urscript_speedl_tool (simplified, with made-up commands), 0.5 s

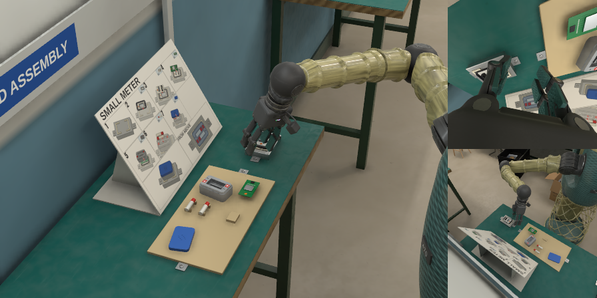R 79 1061 1516, -29 94 19, -84 -16 -52, 52. Camera 1936, -1 58 81, 100 1 0

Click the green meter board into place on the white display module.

speedl(in_tool([0.127, 0.108, -0.017, 0.20, 0.18, 1.19]), a=5)
rq_move(137)
